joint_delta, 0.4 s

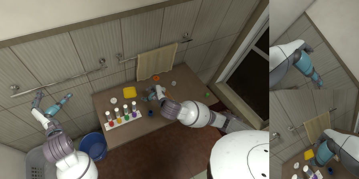R joints 48 31 -47 133 -5 -96 118, 640 -52 290, 56 47 -68, 64 -76 0, 34, tips 21 21 153, 21 96 155, 9 54 92. L joints 35 20 23 132 24 -68 88, 680 406 525, 85 -52 -10, -52 -86 3, 119, tips 21 13 152, 30 -130 154, 6 -130 154. Torso joints 506. Base. Camera 176 224 1106, 53 -23 -82, -42 -91 -2

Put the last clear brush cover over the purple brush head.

R511512524516530487488504t500497500i500502500m500501501 L501500500500500499500500
